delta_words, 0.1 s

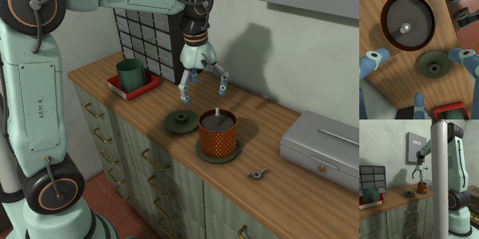R 25 448 704, 5 100 4, -96 4 26, 97, tips 0 -57 147, 49 28 147, -49 28 147. Base. Camera 638, -5 62 79, 100 8 0

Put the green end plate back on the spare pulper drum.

R left 32 down 6 away 37 tipnear 1 tipleft 1 close 16t500504500i490494500m510494500 B500500500
